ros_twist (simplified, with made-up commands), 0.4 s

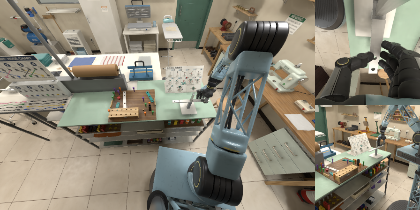R 703 -104 1048, -2 2 -100, 98 22 -2, 17, tips 0 5 166, 30 44 180, 0 45 179, -30 45 178. Base. Camera 12 215 1847, 58 10 -81, 16 -99 0

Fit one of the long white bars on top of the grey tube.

twist: {linear: {x: 0.000, y: 0.000, z: 0.000}, angular: {x: 0.00, y: 0.00, z: 0.00}}
gripper: {position: 0.057}
thumb: {thumb_x: 0.000, thumb_y: -0.104, thumb_z: 0.060}
index: {index_x: 0.000, index_y: 0.076, index_z: 0.006}
middle: {middle_x: 0.000, middle_y: 0.050, middle_z: 0.001}
ring: {ring_x: 0.000, ring_y: 0.062, ring_z: 0.003}
cmd_vel: {linear: {x: 0.000, y: 0.000}, angular: {z: 0.000}}
